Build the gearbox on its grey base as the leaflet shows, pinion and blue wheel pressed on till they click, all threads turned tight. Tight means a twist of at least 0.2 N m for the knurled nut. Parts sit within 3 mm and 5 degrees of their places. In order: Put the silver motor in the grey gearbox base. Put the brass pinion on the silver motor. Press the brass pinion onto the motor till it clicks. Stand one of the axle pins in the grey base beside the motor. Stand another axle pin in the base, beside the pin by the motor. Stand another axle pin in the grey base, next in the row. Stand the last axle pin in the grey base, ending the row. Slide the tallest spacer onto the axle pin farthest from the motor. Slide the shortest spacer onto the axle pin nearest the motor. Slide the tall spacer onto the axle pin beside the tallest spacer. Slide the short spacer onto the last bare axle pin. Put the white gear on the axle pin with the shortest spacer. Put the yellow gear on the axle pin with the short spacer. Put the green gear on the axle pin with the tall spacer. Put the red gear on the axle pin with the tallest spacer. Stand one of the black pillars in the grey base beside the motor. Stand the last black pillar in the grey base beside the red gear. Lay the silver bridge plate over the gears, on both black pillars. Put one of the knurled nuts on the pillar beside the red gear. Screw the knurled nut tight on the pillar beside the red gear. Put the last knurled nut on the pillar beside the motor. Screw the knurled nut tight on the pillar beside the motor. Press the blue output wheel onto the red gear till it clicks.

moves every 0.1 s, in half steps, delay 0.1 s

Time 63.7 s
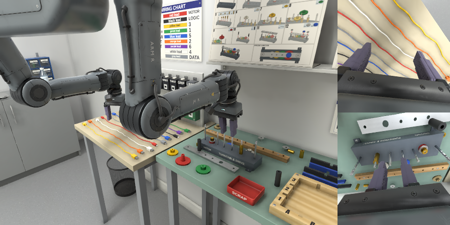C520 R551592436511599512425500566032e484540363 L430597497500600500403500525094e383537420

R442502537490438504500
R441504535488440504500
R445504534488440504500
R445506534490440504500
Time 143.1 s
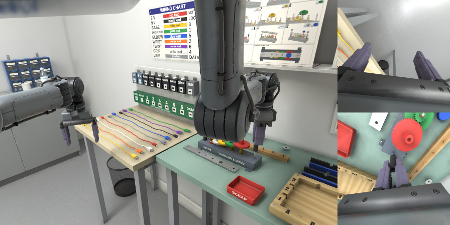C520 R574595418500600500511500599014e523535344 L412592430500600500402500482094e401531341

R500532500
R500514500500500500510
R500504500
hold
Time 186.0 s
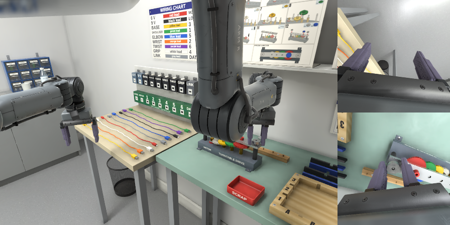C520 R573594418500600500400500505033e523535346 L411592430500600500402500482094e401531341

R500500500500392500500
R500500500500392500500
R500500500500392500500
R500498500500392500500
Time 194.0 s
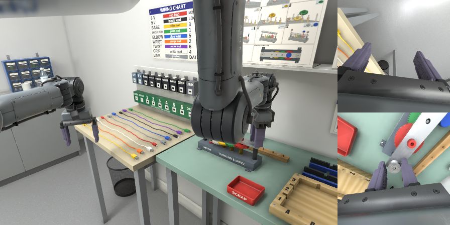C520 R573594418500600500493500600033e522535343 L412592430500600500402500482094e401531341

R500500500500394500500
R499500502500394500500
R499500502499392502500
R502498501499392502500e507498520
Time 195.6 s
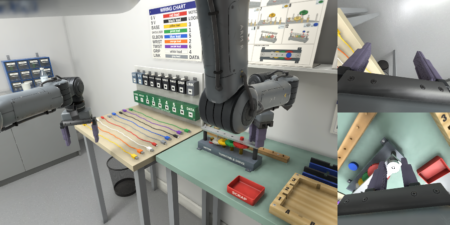C520 R573594418500600500524500403033e528534352 L412592430500600500402500482094e401531341

R501500498500392500500e500500500
R500500500500390500500e501500498
R500500500500416500500
R500500500500460500500
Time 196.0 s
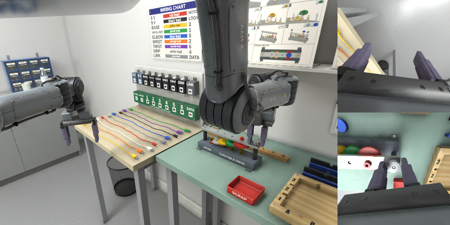C520 R573594418500600500589500455033e528533352 L411592430500600500402500482094e401531341

hold
hold
hold
R500500500500500500467
hold
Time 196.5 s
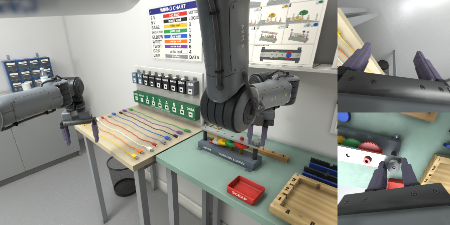C520 R573594418500600500591500459033e529533352 L412592430500600500402500482094e401531341

hold
hold
hold
hold
R500500500500526500500
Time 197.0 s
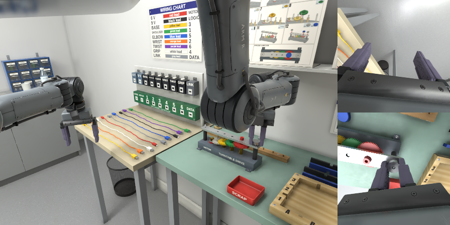C520 R573594418500600500591500459024e529533352 L412592430500600500402500482094e401531341

R500500500500568500500
R500500500500596500500
R500500500500606500500
R500500500500608500500
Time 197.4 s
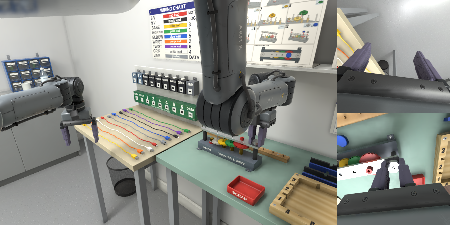C520 R573594418500600500558500418024e526534350 L411592430500600500402500482094e401531341

R500500500500606500500
R500500500500606500500
R500500500500606500500
R501500498500606500500
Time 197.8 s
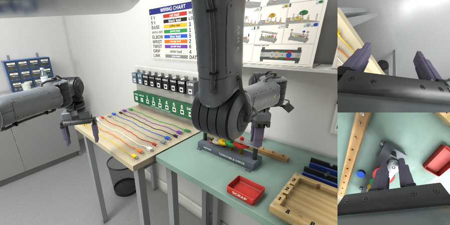C520 R573594418500600500479500402024e523535347 L411592430500600500402500482094e401531341

R501500498500606500500
R501500498500606500500
R501500498500606500500
R501500498500606500500
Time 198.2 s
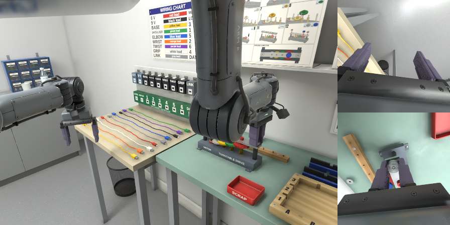C520 R573594418500600500415500448024e522535344 L412592431500600500402500482094e401531341

R499500497500606500500
R499500497500606500500
R499498497500606500500
R499498497500606500500
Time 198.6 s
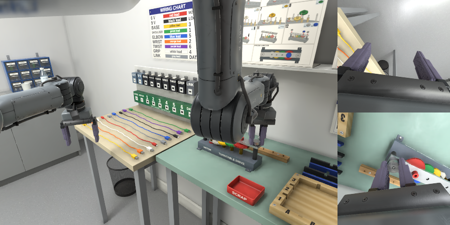C520 R573594418500600500404500527024e522535343 L412592431500600500402500482094e401531341

R499498497500604500500
R499498497500604500500
R499498497499606502500
R497498497499606502500
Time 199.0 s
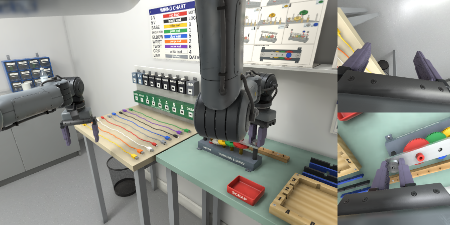C520 R573594418501600500453500588024e523535344 L412592431500600500402500482094e401531341

R496498499500606500500
R496498499500606500500
R498498499499606502500e516496526
R498498499499582502500
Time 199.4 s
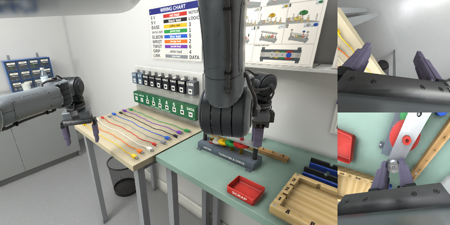C520 R573594418501600500531500595024e525534346 L412592431500600500402500482094e401531341

R498498499500540500500
R499498497500512500500
hold
R499500497
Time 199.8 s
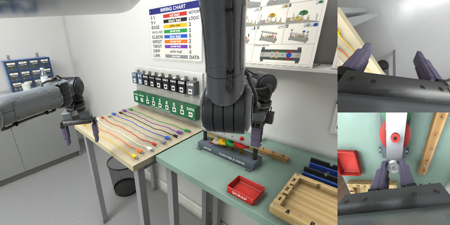C520 R573594418500600500555500583025e527534349 L412592431500600500402500482094e401531341

R499500497500520500500
R499500497500550500500
R499500497500570500500
R499500497499576502500e507498509
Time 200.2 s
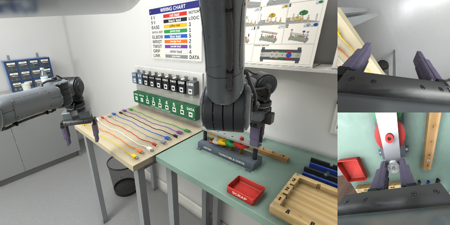C520 R573594418500600500574499567026e527534350 L412592431500600500402500482094e401531341

R499500497499576502500e506500502
R499500497498576499500e504500500
R498500499498558499500
R497500501500528500500
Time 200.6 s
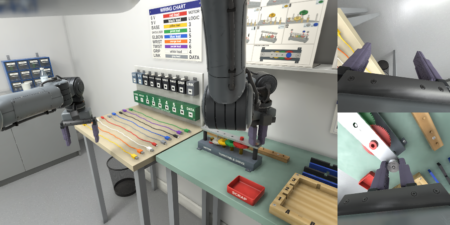C520 R573594418501600500599499517026e528533352 L412592430500600500402500482094e401531341

hold
hold
R498502499500500500510
R498502499500500500508
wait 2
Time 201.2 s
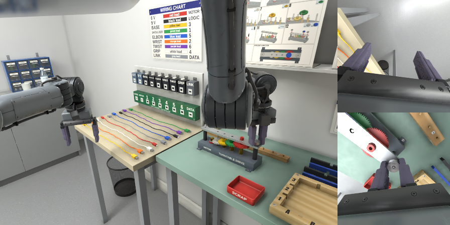C520 R573594418501600500599499510026e528533352 L412592431500600500402500482094e401531341

R499500502
hold
R504486501e517502485
R502466501e540502469
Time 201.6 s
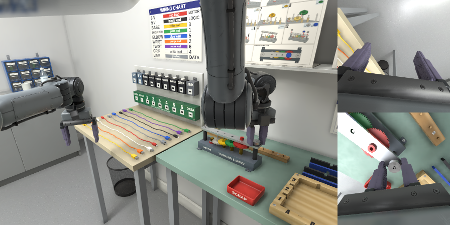C520 R573594418500600500599500510034e528533352 L412592430500600500402500482094e401531341

R501464498e540498469
R501480498
hold
hold
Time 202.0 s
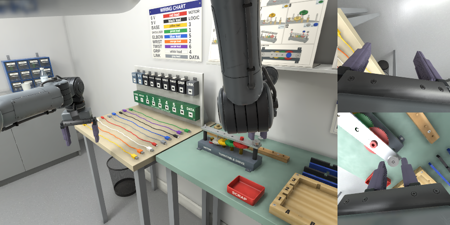C520 R573588418501600500599499510034e535533347 L412592430500600500402500482094e401531341

hold
L500502500
R500498500e513508494 L500510500e500510500
Re525516491 L500520500e500522500
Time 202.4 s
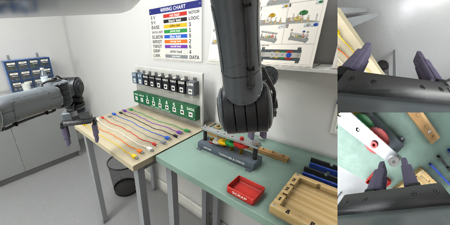C520 R573588418500600500599500510034e534533347 L412592431500600500402500482094e401531341

R500500500e529520488 L501524498e500526500
R500502500e521518491 L500518500e500522500
Re512510496 L500510500e500512500
hold
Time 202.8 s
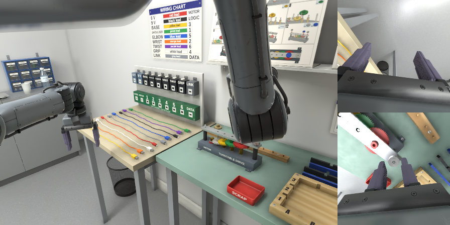C520 R573588418501600500599499510034e539537345 L412597430500600500402500482094e401536341

hold
hold
R501500503499496502511
R512494520496474500500
R522490537493452497500
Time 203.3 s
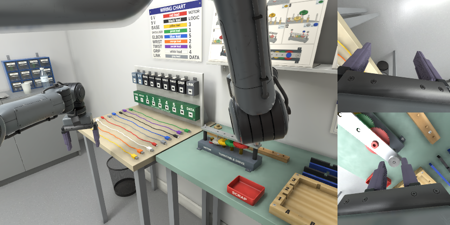C520 R573588418500600500599500512034e540537345 L412597430500600500402500482094e401536341

R526494547491442496500 L501500503
R525504546491440496500
R525512546493438495500
R526516547494438493500
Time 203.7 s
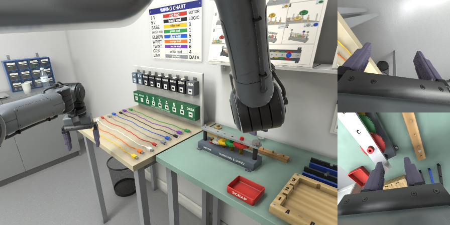C520 R578588427504600493586500550045e543535354 L412597431500600500402500482094e401536341

R526522549494440493500
R528524550495440491500
R526528549497440492500
R526532547497440490500
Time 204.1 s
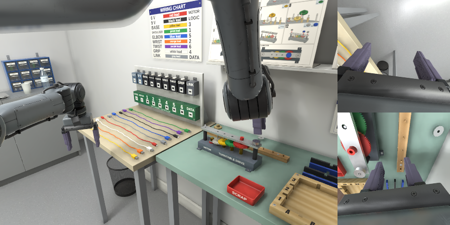C520 R584592438512599492554500584045e541533364 L412597431500600500402500482094e401536341

R528528550497440490500
R529524552500440489500
R529522552502440490500
R527522552502440490500
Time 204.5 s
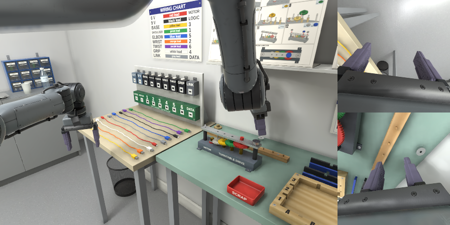C520 R590598449522598497511500599045e541530371 L412597431500600500402500482094e401536341

R527524552504440491500
R524526553504440491500
R522530547506444491500
R518532542505454493500
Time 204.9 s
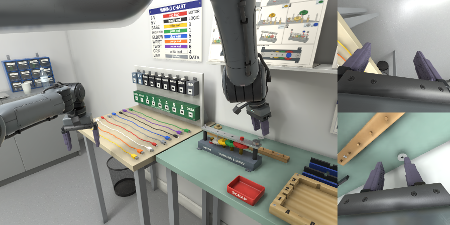C520 R596604461527596510465501594045e544526377 L412597430500600500402500482094e401536341

R513520522503474497500
R503506508
hold
hold
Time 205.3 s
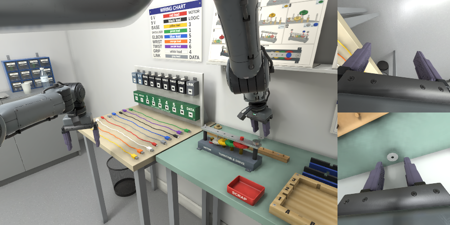C520 R598608466527595518445500584045e547523381 L412597431500600500402500482094e401536341

R503516499501500498500
R501532496
R499532497
R500524500
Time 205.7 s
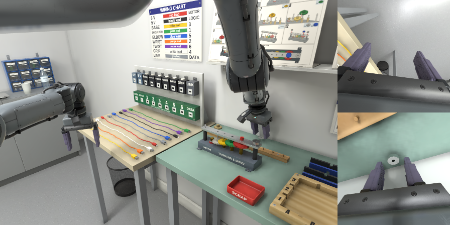C520 R598612466527595518445500584045e547522382 L412597430500600500402500482094e401536341

R502514501
R500508500
hold
hold
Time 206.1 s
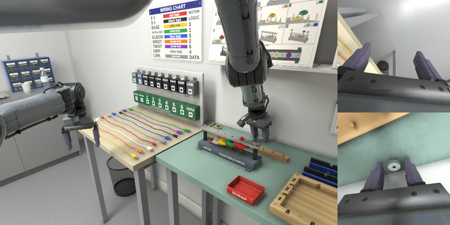C520 R598616466527595518445500584045e548520385 L412597430500600500402500482094e401536341

R500500500500500500460
R501502498500500500460
R501502498500500500460
R500500500
R500500500500500500466
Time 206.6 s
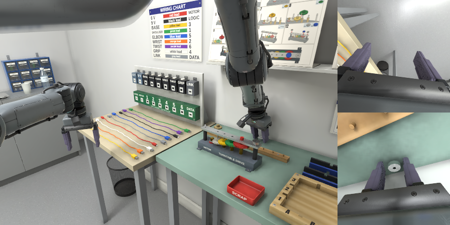C520 R598616466527594518445500584034e548519386 L412597430500600500402500482094e401536341

hold
R500498500
R500488500
R496478500500498500500
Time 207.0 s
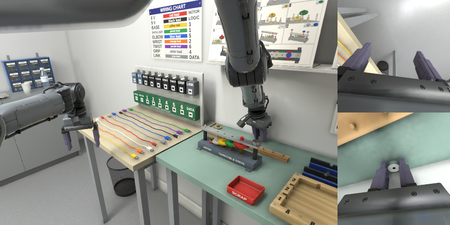C520 R598615466527595518445500584026e547520384 L412597431500600500402500482094e401536341

R467466497500494500500
R436456494500490500500
R414454489500488500500
R403454489500486500500
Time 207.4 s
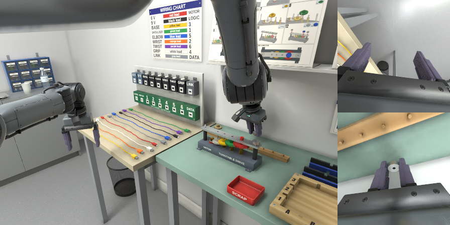C520 R589607465526594520441500581026e544527375 L412597430500600500402500482094e401536341

R399454490500484500500
R399456490500484500500
R399458490499484502500
R396456491499484502500
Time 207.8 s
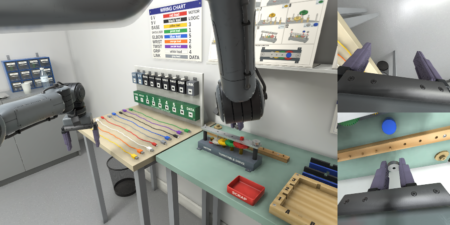C520 R564596462523594523431499572026e536535361 L412597430500600500402500482094e401536341

R398456492500484500500
R399456490498484499500
R400468491500484500500
R407484491500486500500
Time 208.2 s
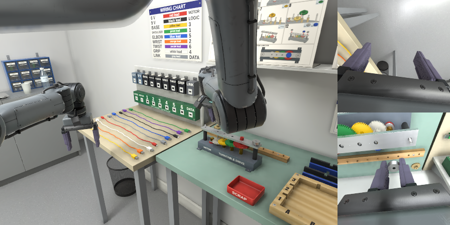C520 R545588460521594525424500564026e535537356 L412597430500600500402500482094e401536341

R436496494500490500500
R475498499
hold
R500500500
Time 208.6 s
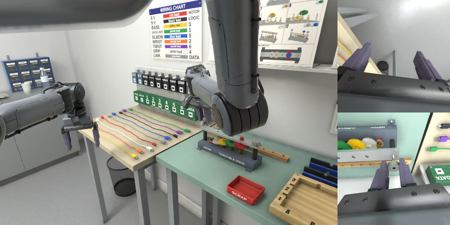C520 R534586459520594527420500560026e534537355 L412597430500600500402500482094e401536341

hold
hold
R500510500
R500518500
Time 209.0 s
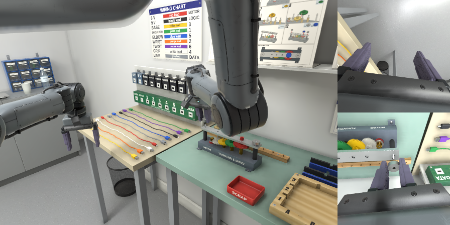C520 R534587459520594527420500560026e534537355 L412597430500600500402500482094e401536341

R500516500
R499510502
R500508500
R500508500
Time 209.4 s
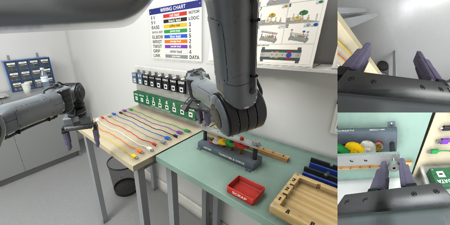C520 R533590459520594527420500560026e533537355 L412597430500600500402500482094e401536341

hold
hold
hold
R500504500
R500508500
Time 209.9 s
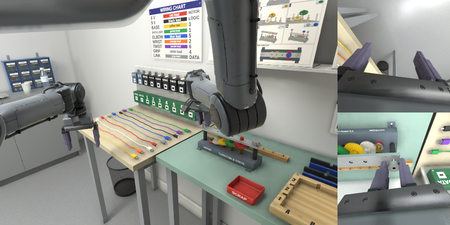C520 R534591459520594527420500560026e533537355 L412597430500600500402500482094e401536341

R500508500
R500506500500500500510
R501504498500500500507
hold
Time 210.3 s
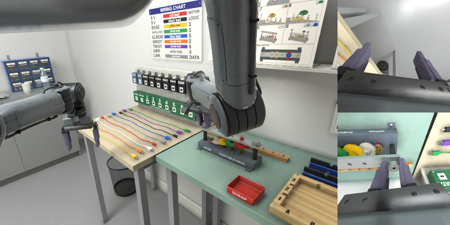C520 R534592459520594527420500560025e533537355 L412597430500600500402500482094e401536341

hold
R500500500497500501500
R499502502488500508500
R501504503481500514500
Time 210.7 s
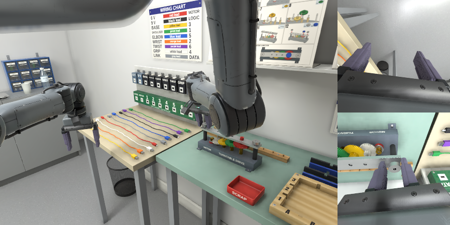C520 R534593459519595526420500560033e533537355 L412597430500600500402500482094e401536341

R499504502478500517500
R500504500476500516500
R500504500476500516500
R499502502479492515500
